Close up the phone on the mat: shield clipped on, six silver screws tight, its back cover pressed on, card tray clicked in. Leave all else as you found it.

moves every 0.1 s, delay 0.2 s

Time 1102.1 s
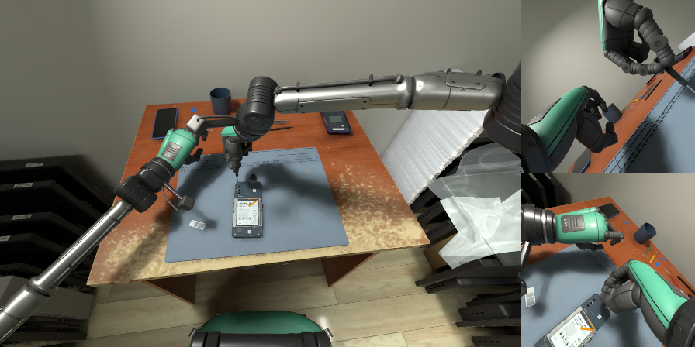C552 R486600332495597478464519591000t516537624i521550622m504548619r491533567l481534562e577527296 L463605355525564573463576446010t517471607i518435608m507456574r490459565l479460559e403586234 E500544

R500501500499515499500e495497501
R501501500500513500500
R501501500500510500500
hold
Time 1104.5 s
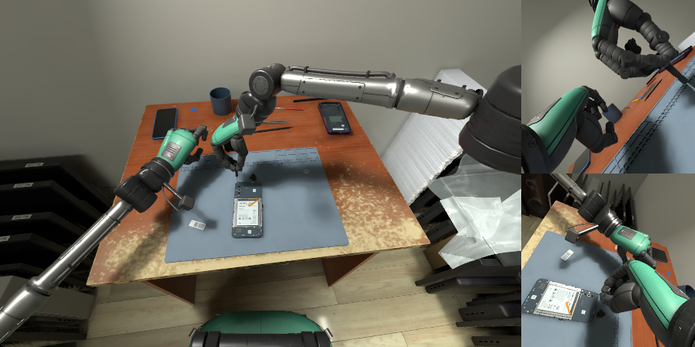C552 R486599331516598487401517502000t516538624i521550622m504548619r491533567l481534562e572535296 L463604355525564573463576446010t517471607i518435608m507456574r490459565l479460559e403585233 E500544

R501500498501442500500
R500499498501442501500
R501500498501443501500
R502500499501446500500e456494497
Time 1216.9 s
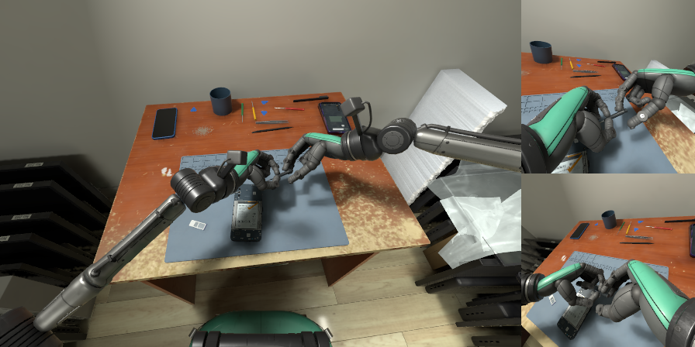C552 R518594326431565468477522595018t515517625i521550622m505550622r491533567l481534562e618537264 L514602325580560500499500400000t518464606i519446608m506456568r490458560l478459555e415591243 E500544

Rt500506500i499498500m499500500
Rt500505500i499497500
hold
Ri500499500
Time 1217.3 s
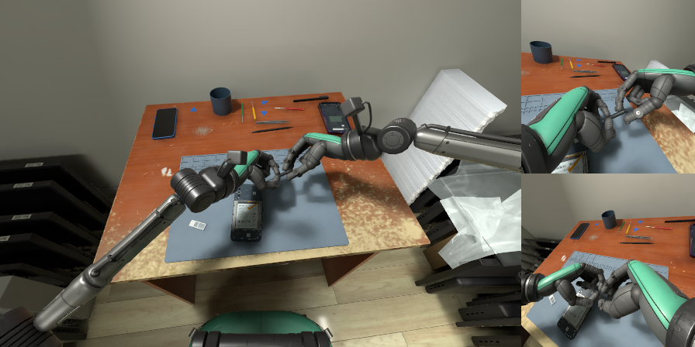C552 R518594326431565468477522595008t515527625i520549623m504550622r491533567l481534562e618537264 L514602325580560500499500400000t518464606i519446608m506456568r490458560l478459555e415591243 E500544

Ri501502500
hold
Ri501503500
Ri500501500
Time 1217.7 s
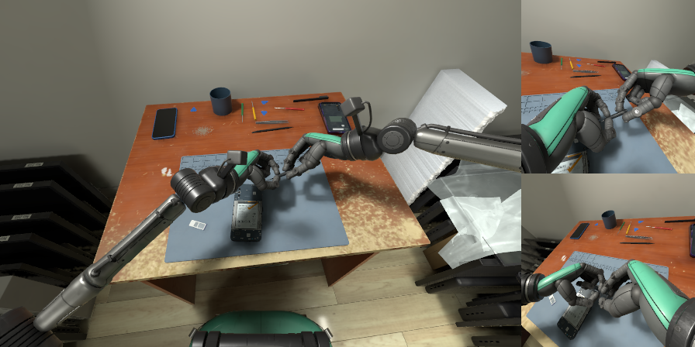C552 R518594326431565468477522595006t515529624i521550623m504550622r491533567l481534562e618537264 L514602325580561500499500400000t518464606i519446608m506456568r490458560l478459555e415591243 E500544

hold
Ri500499500
Rt500504500i500497498m501498498
Ri500497498
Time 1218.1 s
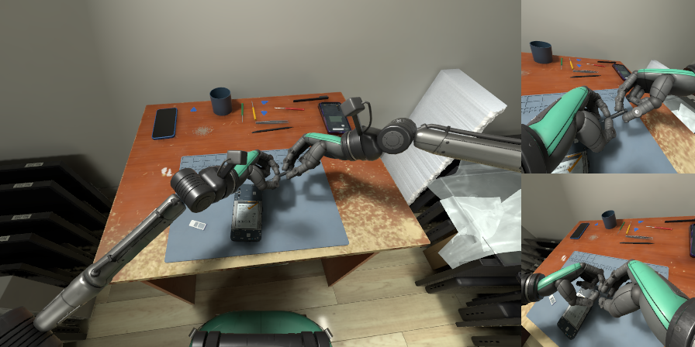C552 R518594326431565468477522595007t515529624i521550623m504550622r491533567l481534562e618537264 L514602325580560500499500400000t518464606i519446608m506456568r490458560l478459555e415591243 E500544

Rt500504500
Rt499504500i499497499m500498498
Rm500497498
Rt498503500m500496497
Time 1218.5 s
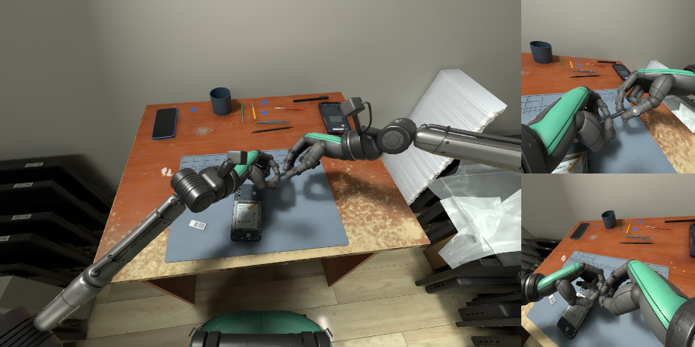C552 R518594326431565468477522595002t515532625i520548622m505549620r491533567l481534562e618537264 L514602325580560500499500400000t518464606i519446608m506456568r490458560l478459555e415591243 E500544

Rt498504500i500497499m500495497
Rt497505500i500496499m500496498
Rt498507499
Rt500511497i500496498m500497499
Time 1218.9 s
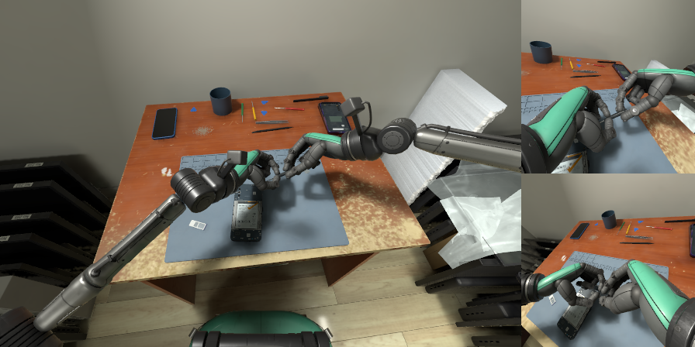C552 R518594326431565468477522595001t514532626i520548622m504548620r491533567l481534562e618537264 L514602325580560500499500400000t518464606i519446608m506456568r490458560l478459555e415591243 E500544

hold
hold
Rt502504498i500501500m501500499 Lt500498499
Rt503504498i500502500 Lt500499500i500501500
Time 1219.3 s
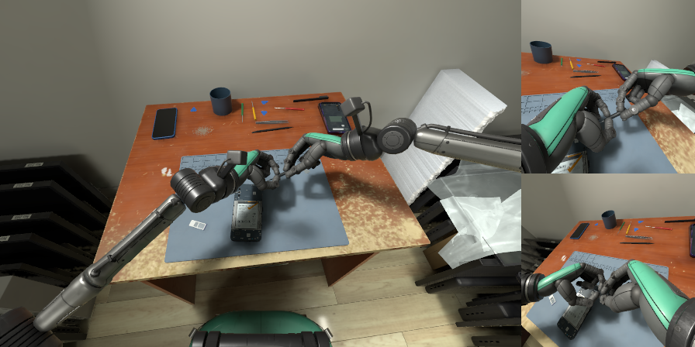C552 R518594326431565468477522595000t514535625i521546621m504549620r491533567l481534562e618537264 L514602325580560500500500400000t518464606i519446608m506456568r490458560l478459555e415591243 E500544

Ri500503500 Lt500501500i500499500
Rt502506498m500499500 Lt500502500
Rt501507498i500499500 Lt500503500i500498499
Rt498507498i500497499 Lt500503500i500497499
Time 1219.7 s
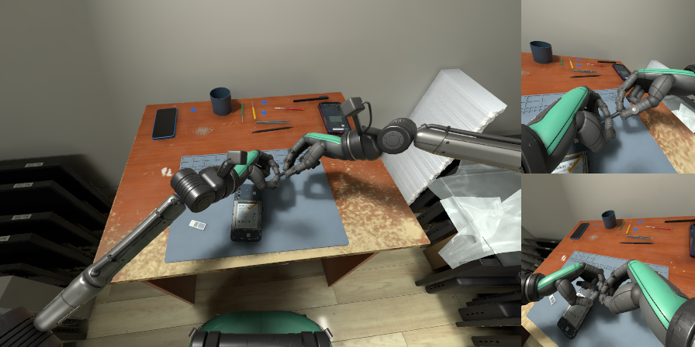C552 R518594326431565468477522595000t517536624i521550621m505550620r491533567l481534562e618537264 L514602325580560500500500400000t518464606i519445608m506456568r490458560l478459555e415591243 E500544

Lt500506501i499492500m500500501r500500501l500500501
Lt500507501i499491500m500501503r500500502l500500502
Rt498500501i500498499 Lt500504500m500501504
Rt497501500i500499499 Lm500500504r500500502l500500502
